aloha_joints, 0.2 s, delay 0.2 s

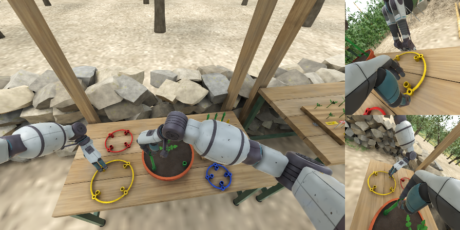R joints 57 28 -70 118 49 -66 8, 472 128 301, -1 1 -100, 33 94 1, 0, tips 22 45 153, 24 69 155, 9 56 79. L joints 65 58 -94 67 121 -71 -131, 501 484 66, 0 0 -100, 57 82 0, 61, tips 22 -18 153, 34 -98 154, 9 -99 154. Torso joints 548. Head 3 46. Camera 136 4 909, 70 4 -72, 5 -100 0
[1.136, 1.020, -1.639, 1.178, 2.104, -1.236, -2.294, 0.51, 0.022, -0.018, 0.153, 0.034, -0.098, 0.154, 0.009, -0.099, 0.154, 0.992, 0.497, -1.224, 2.063, 0.854, -1.153, 0.143, 0.00, 0.022, 0.045, 0.153, 0.024, 0.069, 0.155, 0.009, 0.056, 0.079, 0.548, 0.051, 0.801]

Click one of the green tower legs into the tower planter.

[1.137, 1.017, -1.639, 1.172, 2.105, -1.239, -2.296, 0.51, 0.021, -0.017, 0.153, 0.034, -0.098, 0.154, 0.009, -0.099, 0.155, 0.972, 0.500, -1.235, 2.040, 0.839, -1.125, 0.124, 0.00, 0.023, 0.055, 0.150, 0.026, 0.059, 0.151, 0.009, 0.056, 0.079, 0.548, 0.051, 0.801]
